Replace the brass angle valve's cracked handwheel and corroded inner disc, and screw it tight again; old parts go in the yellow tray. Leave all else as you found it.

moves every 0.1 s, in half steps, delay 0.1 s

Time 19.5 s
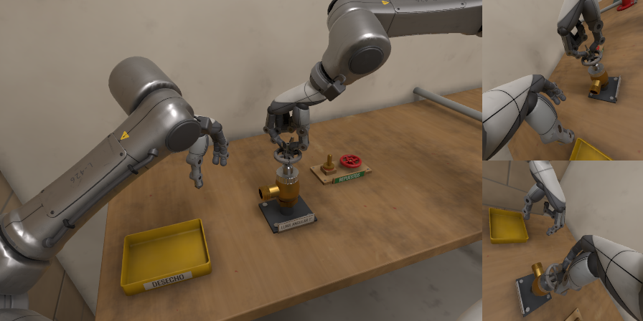C533 R520584384500600500417500555000t518540622i518565624m507548569r489545561e627531383 L479589375500600500461500408065t512490634i526409636m507408635r489456571e415582297

R502478496t501509497i502492497
R501488498
hold
R501500498
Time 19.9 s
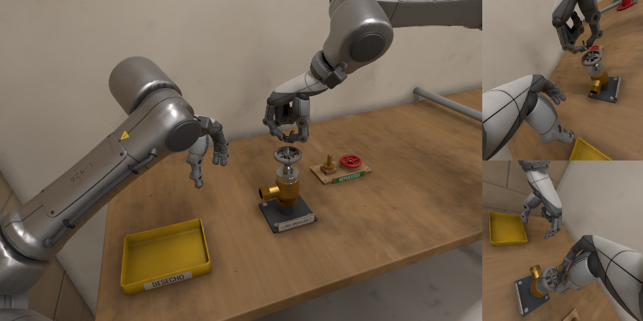C533 R520580384500600500417500556000t518541622i519565624m507549568r489546560e627529382 L479589375500600500461500408065t512490634i526409636m507408635r489456571e415582297

R503500497 L503498499
R523500497500508500500 L517486501
R548500499500516500500 L537472505
R581506500500522500500 L562456512
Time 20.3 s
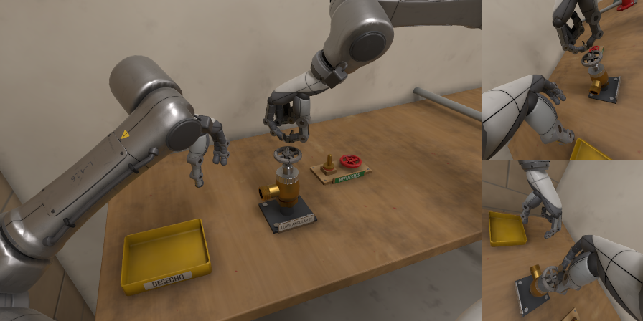C533 R521580384500600500418500557000t518541622i519565624m507549568r489546560e628529382 L480588375500600500461500408065t512490634i526409636m507408635r489456571e415582299

R601516503500526500500 L581446516
R608536503500528500500 L597454518
R600556502500530500500e578508477 L607468520e559478595
R587576501500532500500e560512483 L608486523
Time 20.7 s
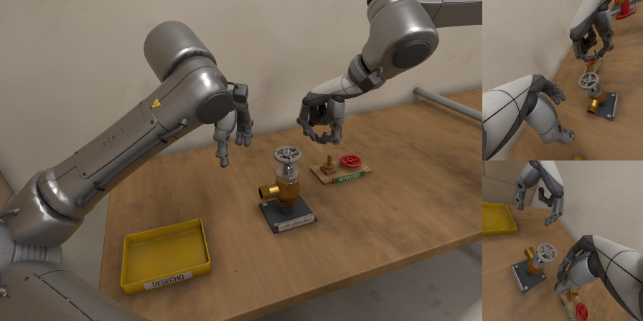C533 R539583385500600500429500570000t518541622i519565624m507549568r489546560e644529378 L495579378500600500461500408065t512490634i526409636m507408635r489456571e422575313

R576586501501532498500 L606498522
R572592501499530497500 L585512515
R569594502499530497500 L559526510
R563596501501530498500 L529536504
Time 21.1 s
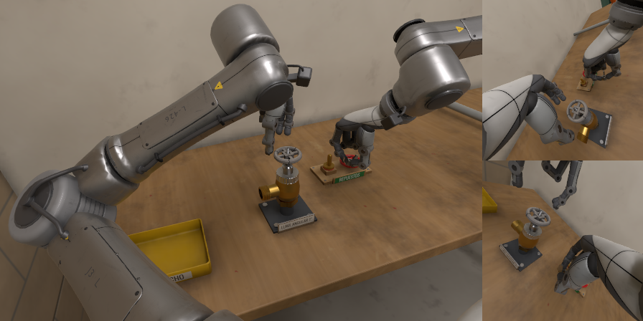C533 R556600385500600500446500584000t518541622i519565624m507549568r489546560e654533375 L516578383499600500461499408065t512490634i526409636m507408635r489456571e435573330

R557596499501528498500 L511540500
R544586500500526500500 L501536498
R529572499500524500500e486532518 L499526497t500499500i500501500m500501500
R512556499501516498500 L499514497t501495500i500504500m500505500
